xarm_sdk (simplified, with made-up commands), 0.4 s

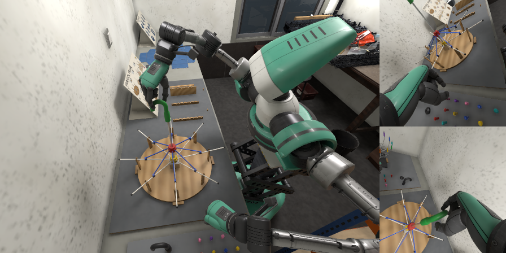R 541 17 433, 0 -1 -100, 77 64 0, 21, tips 15 21 125, 15 72 125, 6 43 72, -10 40 64, -22 39 58. L 384 345 174, 0 0 -100, -56 83 0, 4, tips 15 -33 125, 15 -61 126, 7 -44 74, -10 -40 66, -21 -39 60. Base. Camera 494 516 826, -8 -68 -73, -99 14 -2
right.set_servo_cartesian([541.4, 16.7, 432.9, -179.9, 0.5, 129.8])
right.set_gripper_position(188)
right.move_thumb(14.8, 21.3, 124.6)
right.move_index(15.2, 71.7, 125.4)
right.move_middle(6.5, 43.3, 72.2)
right.move_ring(-9.6, 40.1, 64.2)
right.move_little(-21.6, 39.2, 58.1)
left.set_servo_cartesian([383.7, 345.2, 173.5, 180.0, 0.1, -145.8])
left.set_gripper_position(38)
left.move_thumb(14.9, -32.9, 124.7)
left.move_index(15.4, -60.8, 125.6)
left.move_middle(6.7, -43.6, 74.1)
left.move_ring(-10.0, -40.0, 66.0)
left.move_little(-21.1, -39.0, 59.8)
base.move(0.0, 0.0, 0.0)

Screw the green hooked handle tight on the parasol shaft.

right.set_servo_cartesian([542.7, 18.5, 432.5, -179.9, 0.5, 140.8])
right.set_gripper_position(215)
right.move_thumb(15.3, 19.7, 124.1)
right.move_index(14.7, 73.9, 125.4)
right.move_middle(6.5, 43.3, 74.2)
right.move_ring(-9.6, 40.0, 66.2)
right.move_little(-21.5, 38.7, 60.0)
left.set_servo_cartesian([383.8, 345.3, 173.4, 180.0, 0.1, -145.8])
left.set_gripper_position(37)
left.move_thumb(14.8, -33.0, 124.7)
left.move_index(15.2, -60.7, 125.5)
left.move_middle(6.6, -43.6, 73.4)
left.move_ring(-10.1, -39.9, 66.0)
left.move_little(-21.1, -39.1, 59.4)
base.move(0.0, 0.1, 0.0)
